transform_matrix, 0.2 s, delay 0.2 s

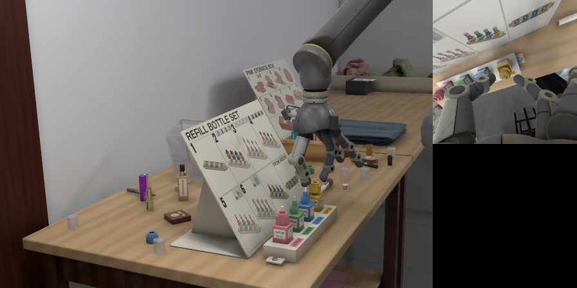R 382 272 117, 0 0 -100, -42 -91 0, 38, tips 0 -32 175, 30 125 157, 0 29 178, -30 124 157. Base. Camera -64 1630 543, 45 -86 -24, -89 -46 -3
matrix: 0.906 -0.423 -0.001 0.382 -0.423 -0.906 0.005 0.272 -0.003 -0.004 -1.000 0.117; gripper: 0.038; thumb: 0.000 -0.032 0.175; index: 0.030 0.125 0.157; middle: 0.000 0.029 0.178; ring: -0.030 0.124 0.157
base: 0.000 0.000 0.000

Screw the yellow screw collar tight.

matrix: 0.979 0.204 -0.003 0.382 0.204 -0.979 0.002 0.272 -0.002 -0.002 -1.000 0.101; gripper: 0.030; thumb: 0.000 -0.028 0.175; index: 0.030 0.124 0.157; middle: 0.000 0.025 0.178
